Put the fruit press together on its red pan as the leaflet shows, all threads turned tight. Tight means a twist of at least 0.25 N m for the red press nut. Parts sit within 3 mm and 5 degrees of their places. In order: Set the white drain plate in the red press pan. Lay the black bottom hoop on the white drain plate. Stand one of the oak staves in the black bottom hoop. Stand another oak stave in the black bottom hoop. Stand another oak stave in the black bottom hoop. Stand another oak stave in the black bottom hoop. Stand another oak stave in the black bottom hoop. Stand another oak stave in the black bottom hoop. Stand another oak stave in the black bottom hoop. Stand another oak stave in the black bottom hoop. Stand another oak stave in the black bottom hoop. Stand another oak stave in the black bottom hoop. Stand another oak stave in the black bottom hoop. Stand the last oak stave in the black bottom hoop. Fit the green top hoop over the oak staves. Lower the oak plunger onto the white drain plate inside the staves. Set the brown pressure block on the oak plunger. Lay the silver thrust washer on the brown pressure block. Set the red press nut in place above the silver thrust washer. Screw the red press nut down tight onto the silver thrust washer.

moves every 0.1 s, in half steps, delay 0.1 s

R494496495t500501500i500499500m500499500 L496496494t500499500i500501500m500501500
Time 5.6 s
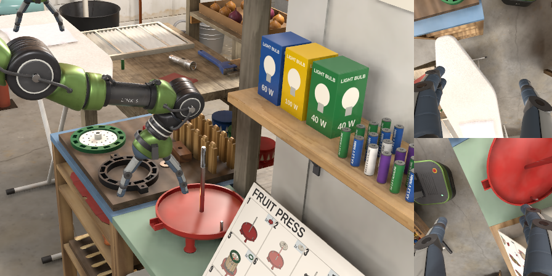C527 R474696567500600500598500521126t500425646i512574647m488574647e417610536 L365664768500600500402500479126t500575645i512426647m488426647e350600691

R493500505504496497500t500509500i500491500m500491500 L503506488500504496500t500491500i500509500m500509500
R492504521507488495500t500512500i500488500m500488500 L513518482499512488500t500488500i500512500m500512500
R490512540511478490500t500511500i500489500m500489500 L525532472501520480500t500489500i500511500m500511500
R488516552516468485500t500510499i500490499m500490499 L532540462501528476500t500489500i500511500m500511500
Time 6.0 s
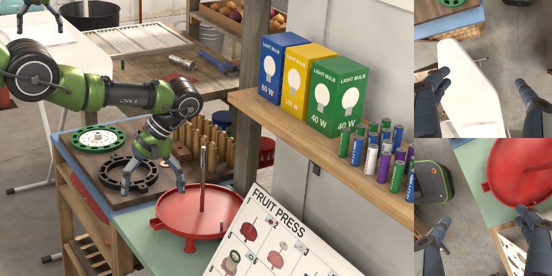C527 R474697571502600503596497526108t500436646i512562647m488562647e416612537 L367666766505600499401505484109t500564646i512438647m488438647e349606688

R484520561517462484500t500511500i500489500m500489500 L532544451500532471500t500489500i500511500m500511500
R482518565518460482500t500511500i500489500m500489500 L531542444500536471500t500489500i500511500m500511500
R479516566517460484500t500512500i500488500m500488500 L528536438502538472500t500489500i500511500m500511500
R476516564517460484500t500511500i500489500m500489500 L529532432503538475500t500489500i500511500m500511500
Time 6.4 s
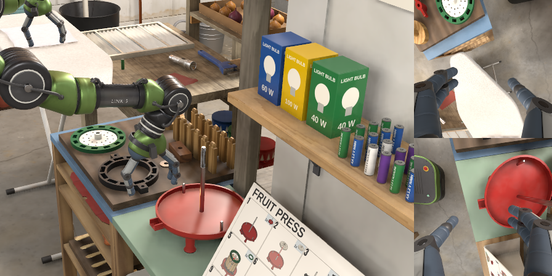C527 R472700582510599514587485547082t500450646i512549647m488549647e409619540 L373674758521598497402521504083t500551646i512450647m488450647e346624678

R474514563517460484500t500511500i500489500m500489500 L525526425505538476500t500489500i500511500m500511500
R473514560517460484500t500511500i500488500m500488500 L523522420505538476500t500489500i500511500m500511500
R470510559514458485500t500512500i500488500m500488500 L517516415507540477500t500489500i500512500m500512500
R468510558514458485500t500508500i500493500m500493500 L514510411508540479500t500488500i500512500m500512500
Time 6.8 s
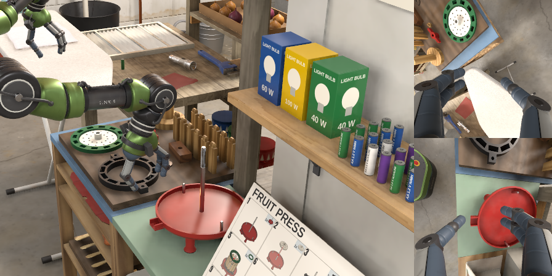C527 R468703594514595526572472564055t500463646i512535647m488535647e403625542 L378678745533594494410534527057t500537646i512464647m488464647e342638665

R464508556512458484500t500510498i500493499m500493499 L509504407510540480500t500488500i500512500m500512500
R464508556512458484500t500504500i500496500m500496500 L505500402510540480500t500487500i500513500m500513500
R461506552511458486500t500510498i500492499m500492499 L500494398511540481500t500494498i500505499m500505499
R460506552511456486500t500519494i500484496m500484496 L498488394512542484500t500483494i500513496m500513496
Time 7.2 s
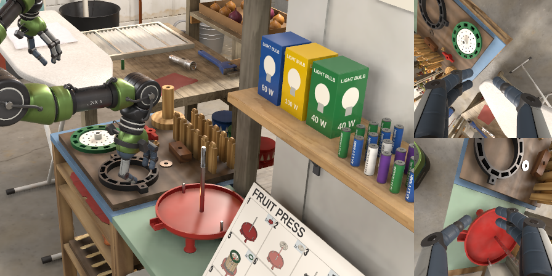C527 R462704604515592536551462577039t500472645i512528646m488528646e396630544 L379679729542590490423541549029t500523646i512477647m488477647e336649650

R459504549511456486500t500499500i500499500m500499500 L494482393512542484500t500495499i500504499m500504499
R455504547510456485500i500504501m500504501 L491478389514542485500t500487496i500510497m500510497
R454504544509458486500i500508502m500508502 L485474388516540485500t500505503i500497502m500497502
R451504543507458486500 L482470385517540488500t500506503
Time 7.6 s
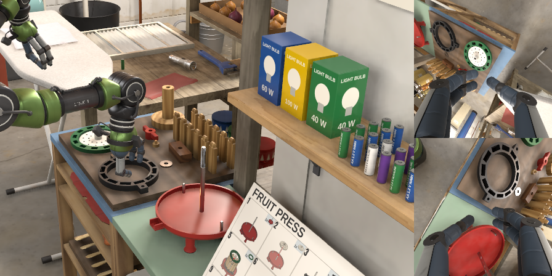C527 R455705613512589545526454585037t500473645i512526646m488526646e390634545 L378675710547587487442542570011t500513642i512485645m488485645e330656634

R451502541507456486500 L479464383517540488500t500508503
R449502537507456486500 L477458382517540488500
R450500536507456486500 L476456389517538488500
R448500530505456485500 L477458400515534492500
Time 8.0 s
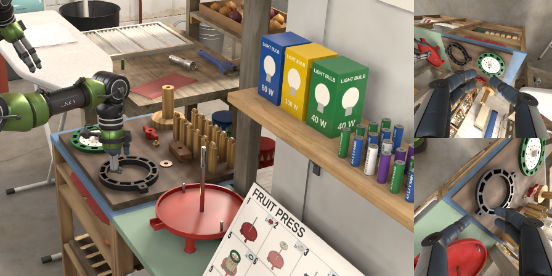C527 R447706620506586551499449586039t500471645i512528646m488528646e384638545 L375669691550585485462537585024t500521646i512480647m488480647e322660617

R448498530505456485500 L480466422514526494500
R445500527503456484500 L486476447509518495500
R445498527503458484500 L491486467505510498500
R445500522503458484500 L495492482503506499500
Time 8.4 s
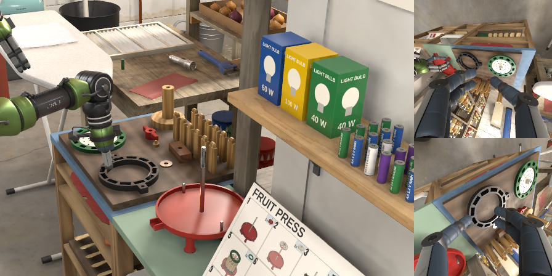C527 R438706625501585553473449581039t500471645i512528646m488528646e377642544 L372664680550585485474531591024t500521646i512480647m488480647e318661608

R446498520502458483500
R445498518502456483500 L498496495
R444496515502456483500
R445494513502456483500
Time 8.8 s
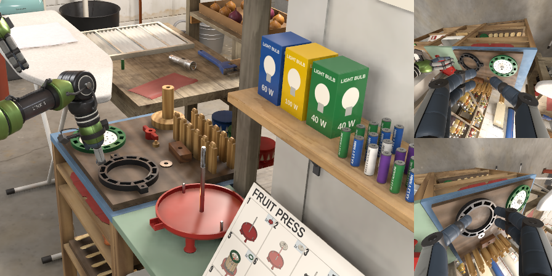C527 R428706629495584553448452571039t500471645i512528646m488528646e371646542 L372664679550585485476531592024t500521646i512480647m488480647e318661608

R445496509500458482500
R445494509498458481500
R446496505498458481500
R446492505498458481500
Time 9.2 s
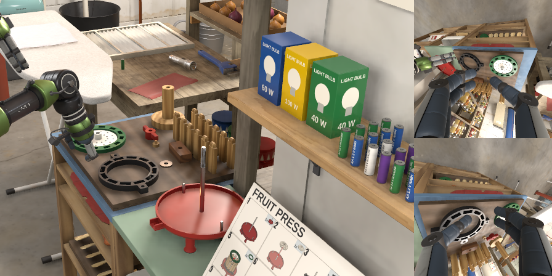C527 R419705631491586551427460555039t500471645i512528646m488528646e365649539 L372664679550585485476531592024t500521646i512480647m488480647e318661608

R448494502499458479500
R449492500497458479500
R451492496497460479500
R451490496497460479500
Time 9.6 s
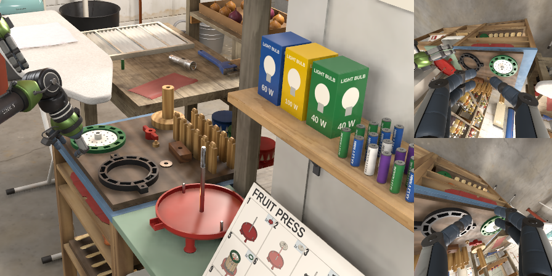C527 R410704631489588547411471535039t500471645i512528646m488528646e360652535 L372664679550585485476531592024t500521646i512480647m488480647e318661608

R452490494495460478500
R452490493495460478500
R455488492495460478500
R456486490496460476500
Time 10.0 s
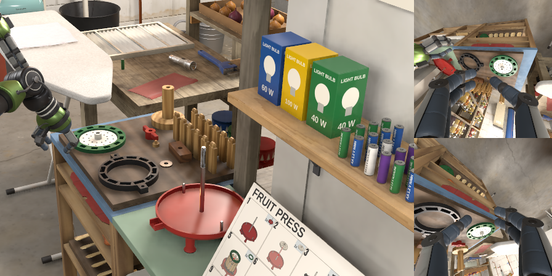C527 R403703631491590542402484514039t500471645i512528646m488528646e355655531 L372664679550585485476531592024t500521646i512480647m488480647e318661608

R460484490496464476500
R463486489495468478500
R471488491497474483500
R481492493496482489500
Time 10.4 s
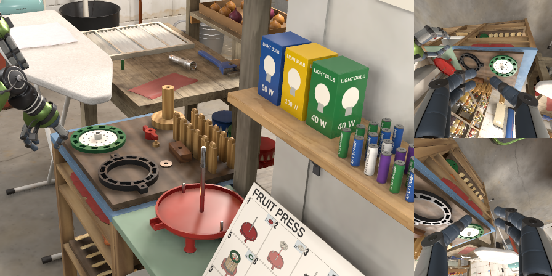C527 R396701629495593537400497494039t500471645i512528646m488528646e351656527 L372664679550585485476531592024t500521646i512480647m488480647e318661608

R489494495499490493500
hold
R495498496501498498500
hold
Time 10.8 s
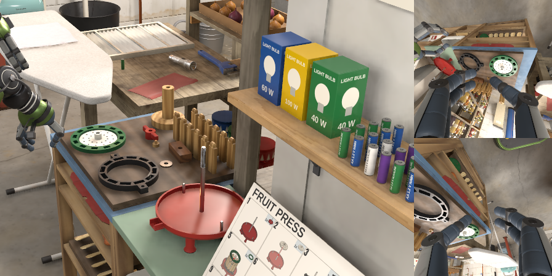C527 R395700629496593537401500490039t500471645i512528646m488528646e351657525 L372664679550585485476531592024t500521646i512480647m488480647e318661608

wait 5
L497498496
R497498496 L496496494
hold
hold
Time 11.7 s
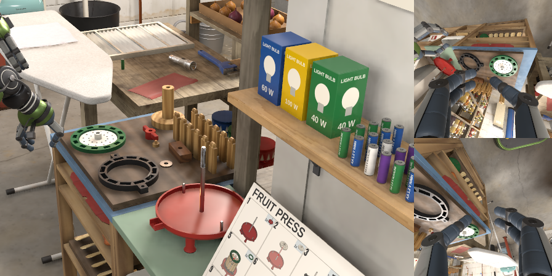C527 R395700629496593537401500489039t500471645i512528646m488528646e350657525 L372664679550585485476531592024t500521646i512480647m488480647e318661607

R499498497 L499498497
hold
B501501500
B506504503
B515509508
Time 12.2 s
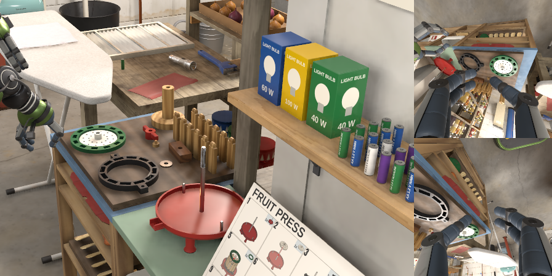C527 R395700629496593537401500489039t500471645i512528646m488528646e351657526 L372664679550585485476531592024t500521646i512480647m488480647e318661608

B526516515
B536523520
B544529524
B550533528
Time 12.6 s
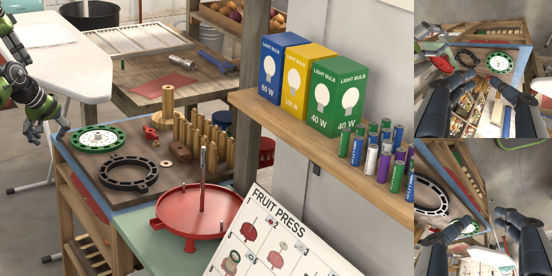C527 R400699641495593537401500485039t500471645i512528646m488528646e364657539 L375663690551585487472531591024t500521646i512480647m488480647e326661620

B554536530
B556538532
B557538532
B555537531
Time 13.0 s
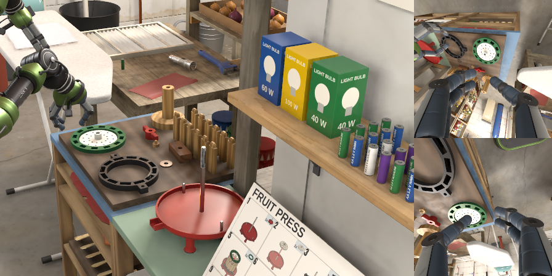C527 R411700669491593536403500476039t500471645i512528646m488528646e383657564 L382664716552585491464531588024t500521646i512480647m488480647e339661641

B551534529
B545530526
B539525522
B530519517
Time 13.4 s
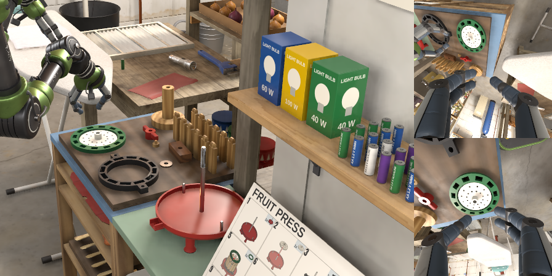C527 R418700695488593535405500469039t500471645i512528646m488528646e398657586 L385664740552585495457531585024t500521646i512480647m488480647e348661660

B520513511
L496496492 B509506505
hold
hold
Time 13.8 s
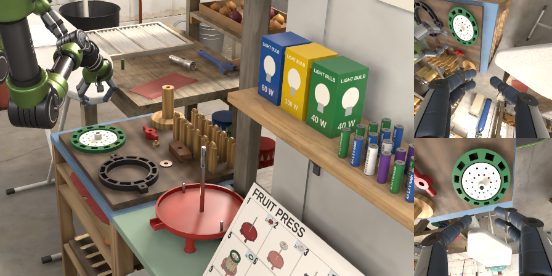C527 R420700704487593535406500466039t500471645i512528646m488528646e401657592 L386664748552585497454531583024t500521646i512480647m488480647e350661664

hold
hold
hold
hold
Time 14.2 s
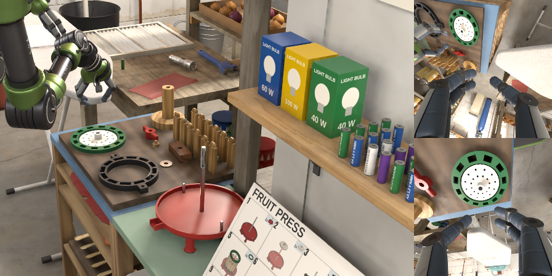C527 R420700703487593535406500466039t500471645i512528646m488528646e401657593 L385663746552585497455531584024t500521646i512480647m488480647e350661665

hold
hold
hold
hold
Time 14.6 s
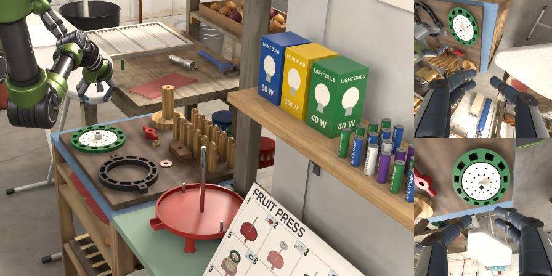C527 R420700704487593535406500466039t500471645i512528646m488528646e401657593 L386664747552585497454531583024t500521646i512480647m488480647e350661665

hold
hold
R500502497 L500502497
R498512496e500514500 L498512496e500514500
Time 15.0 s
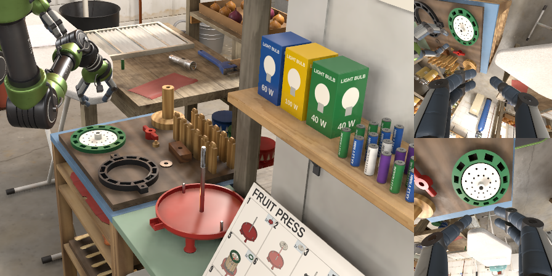C527 R420700704487593535406500466039t500471645i512528646m488528646e402657593 L386664747552585497454531583024t500521646i512480647m488480647e350661665

R498528496e500530500 L498528496e500530500
R498546496e500546500 L498546496e500546500
R500560497e500552500 L500560497e499552494
R501560498e500554500 L500560497e499554494
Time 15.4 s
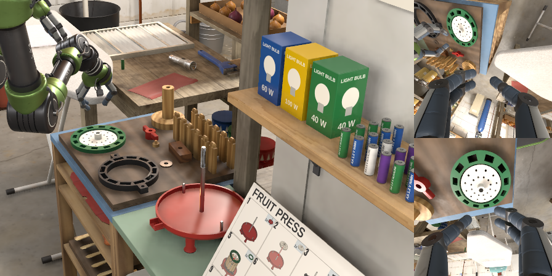C527 R420705704487593535406500466039t500471645i512528646m488528646e401663593 L386669747552585497454531583024t500521646i512480647m488480647e350667664

R500558497e500554500 L500558497e500554497
R498554499e500554500 L498552496e498554499
R497552497e500554500 L498550496e500554500
R498540499e500552503 L498540496e501554508
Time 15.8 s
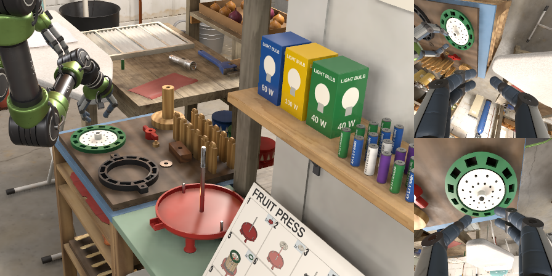C527 R420716704487593535406500466039t500471645i512528646m488528646e401672592 L386680747552585497454531583024t500521646i512480647m488480647e350676664

R500522497e500538503 Le502538510
L498508499
R500500497
hold
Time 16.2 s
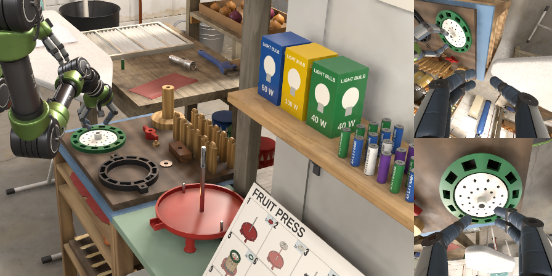C527 R420720704487593535406500466039t500471645i512528646m488528646e401677593 L386684747552585497454531583024t500521646i512480647m488480647e350681665

hold
hold
R501518498
R504534501500502500500
R504546501
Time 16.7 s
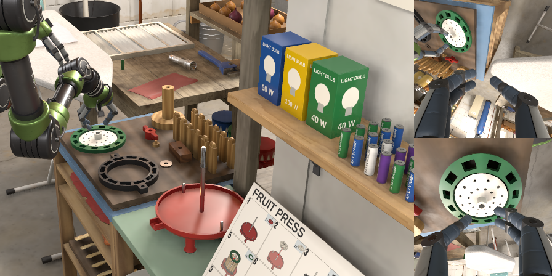C527 R420721704487593535406500466039t500471645i512528646m488528646e402677593 L385684747552585497454531583024t500521646i512480647m488480647e350681665

R503542500 L500498497
R500532497
R500522497
R500512497
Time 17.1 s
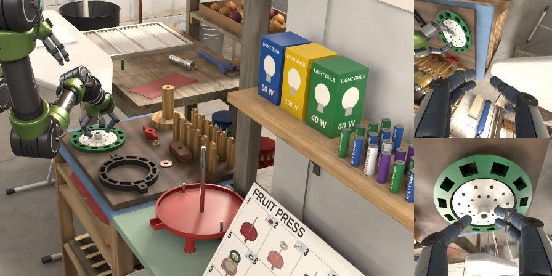C527 R421728704488593535406500467039t500471645i512528646m488528646e402677593 L386684747552585497454531583024t500521646i512480647m488480647e350681665

R498506499
R498502499
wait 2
Rt500507500i500492500m500492500
Rt500502500i500498500m500498500
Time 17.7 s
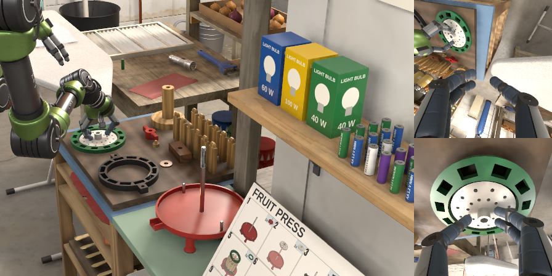C527 R421730704487593535406500467039t500472645i512528646m488528647e402677593 L386684747552585497454531583024t500521646i512480647m488480647e350681665

R500500497t500512497i500490498m500490498
Rt500523491i500481494m500482494
Rt500530486i500475491m500476491
Ri500480492m500480492
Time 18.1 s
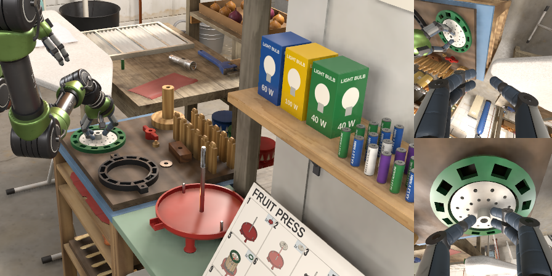C527 R421730704488593535406500467015t500485642i512517644m488517644e402677593 L386684747552585497454531583024t500521646i512480647m488480647e350681665

Rt500522489i500479492m500480492
hold
Ri500480492
hold
R500500497
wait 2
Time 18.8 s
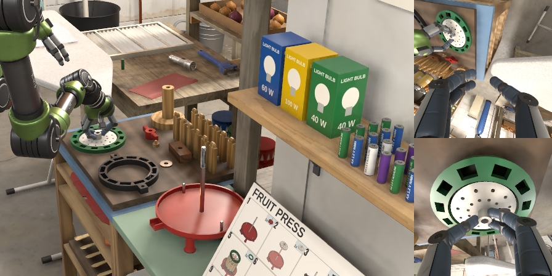C527 R421730704487593535406500467013t500486642i512516644m488516645e402677593 L386684747552585497454531583024t500521646i512480647m488480647e350681665

hold
R498488499
R498468499
R504442493500502500500
R512420479500508500500
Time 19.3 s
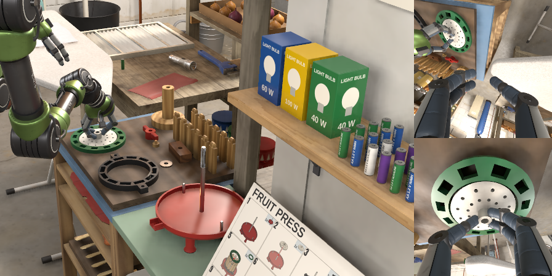C527 R421727704488593535406500467013t500486642i512516645m488516645e402677593 L386684747552585497454531583024t500521646i512480647m488480647e350681665

R531414456500510500500
R549420431500512500500
R564434413500512500500
R573442402500512500500
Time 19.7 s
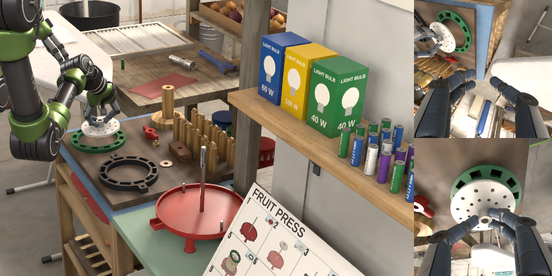C527 R427714696489593535404500472013t500486642i512516645m488516645e402679587 L386684747552585497455531583024t500521646i512480647m488480647e350681665

R576448399500512500500
R576448399498512499500
R576450399498512499500
R576448399498512499500
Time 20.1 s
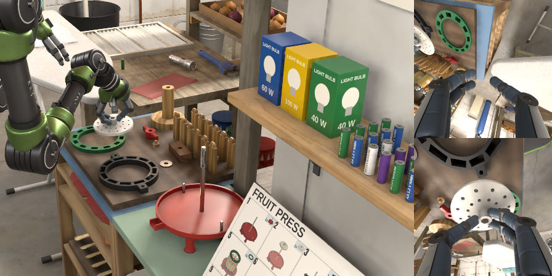C527 R440705680492593536402500479013t500486642i512516645m488516645e402680577 L386684747552585497455531583024t500521646i512480647m488480647e350681665

R574450398500512500500
R574448398500512500500
R574448401500514500500
R574448401501514498500
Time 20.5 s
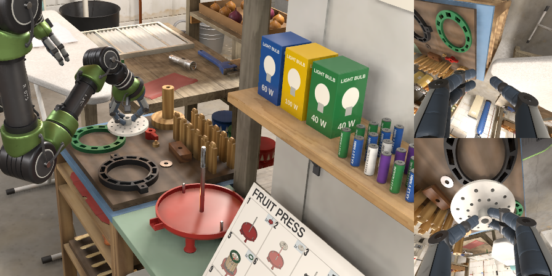C527 R453696663494593537401499486013t500486642i512516645m488516645e401681571 L386684747552585497455531583024t500521646i512480647m488480647e350681665

R574450401498514499500
R576450399498512499500
R576448399498512499500
R576448399500512500500
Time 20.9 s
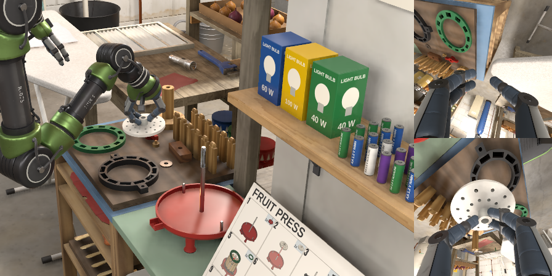C527 R466687646497593537400499494013t500486641i512516645m488516645e401681569 L386684747552585497455531583024t500521646i512480647m488480647e350681665

R574448398500512500500
R573450399498512499500
R574448401498514499500
R574450401498514499500
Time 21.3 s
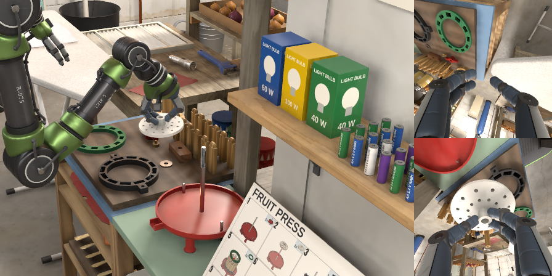C527 R479679629500593537400500501013t500486641i512516645m488516645e406681571 L386684747552585497455531583024t500521646i512480647m488480647e350681665

R576448399500514500500
R576448399500512500500
R576450399498512499500t500521490i500479491m500479491
R574452398498512499500
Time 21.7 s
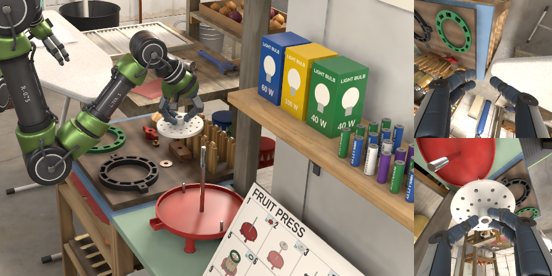C527 R492670612503593537400499509013t500486642i512516645m488516645e417679573 L386684747552585497454531583024t500521646i512480647m488480647e350681665

R565472409498512499500
R551504428500514500500
R533528454500512500500
R515534476
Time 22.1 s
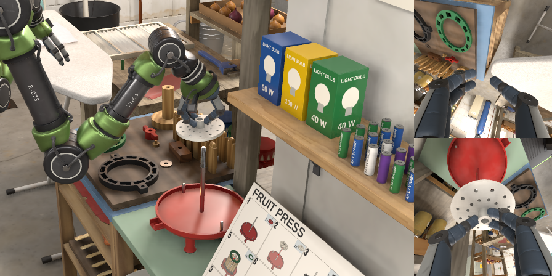C527 R503667597505593537401499516013t500485642i512516645m488516645e423678570 L386684747552585497454531584024t500521646i512480647m488480647e350681665

R502526491
R498518499
Rt500521490i500481491m500481491
hold
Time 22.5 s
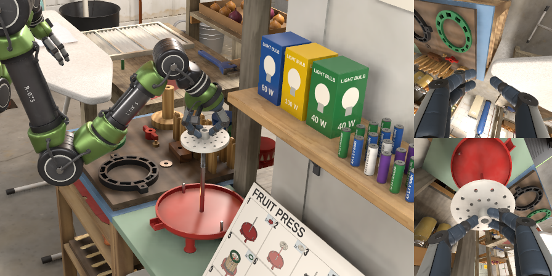C527 R504672595506593537402499518013t500485642i512516645m488516645e421678570 L386684747552585497454531583024t500521646i512480647m488480647e350681665

R498500499
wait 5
R497498500
hold
hold
hold
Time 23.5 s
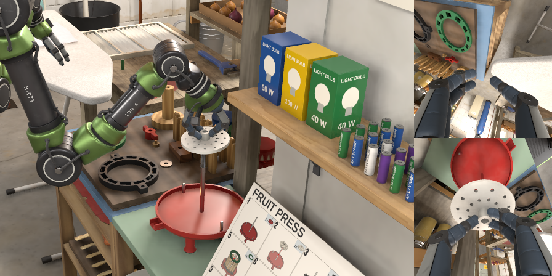C527 R504672596506593537402500518013t500485642i512516645m488516645e421678570 L386684747552585497454531583024t500521646i512480647m488480647e350681665

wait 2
R496504499493500505500
R494510498488498511500
R496516499488498511500
R498518499
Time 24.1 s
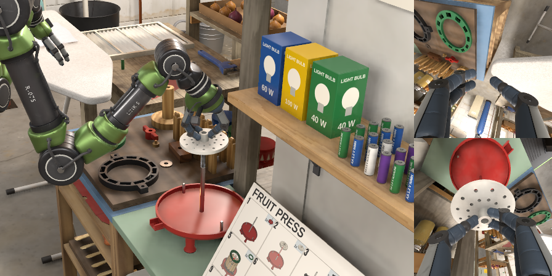C527 R504674596502595532402496518013t500485642i512516645m488516645e422678571 L386684747552585497454531583024t500521646i512480647m488480647e350681665

R498520499
R497520497
R497514497
hold
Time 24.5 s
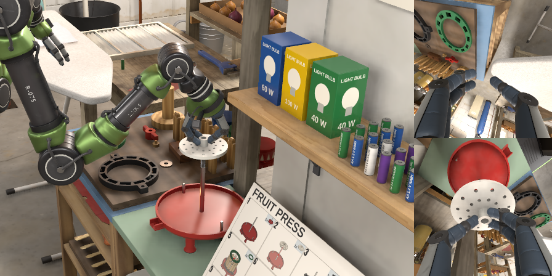C527 R504677595501595531402495518013t500485642i512516645m488516645e420678570 L386684747552585497454531584024t500521646i512480647m488480647e350681665

hold
hold
R498516499
R498534499
R496558499
